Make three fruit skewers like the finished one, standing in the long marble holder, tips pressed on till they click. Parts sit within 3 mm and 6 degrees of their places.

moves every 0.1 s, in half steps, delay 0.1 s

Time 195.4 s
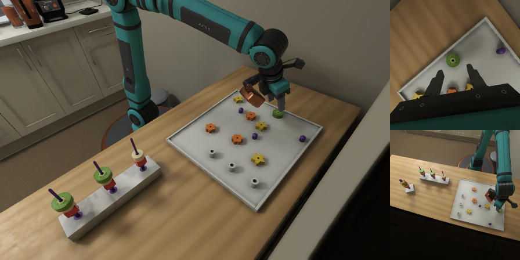C544 R565620404532594511532500405055

R521518513
R509510505
hold
R498500499500500500500
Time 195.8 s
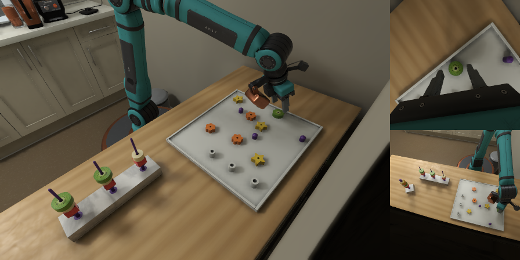C544 R568623405533594511533500405055

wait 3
R497496501
hold
R496496501
R494496498
hold
hold
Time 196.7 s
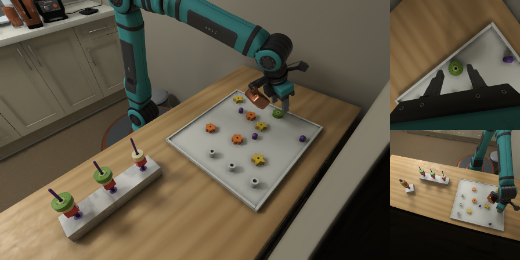C544 R568623405532594511533500405055

hold
hold
R499512502
R499526502
R499540502
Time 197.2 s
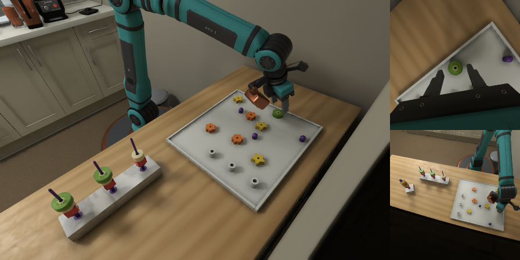C544 R568624405532594511533500405055

R499544502
R499536502
R497526501
R497512501
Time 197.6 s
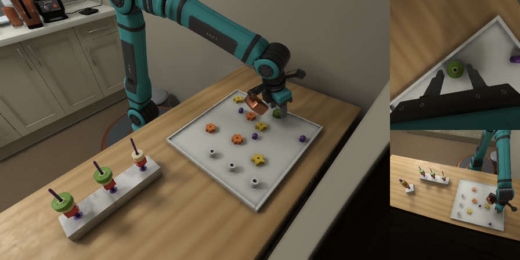C544 R568631405532594511533500405055

hold
R497500501
R498498499500500500497
hold
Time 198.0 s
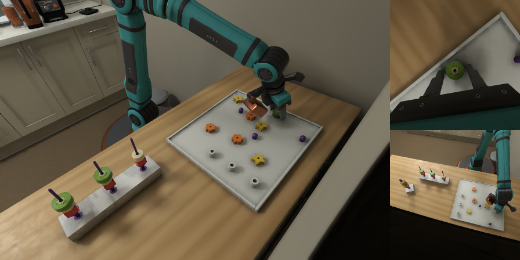C544 R568632406532594511533500405055

R498498499500500500497
hold
R497496501500500500497
R497496501
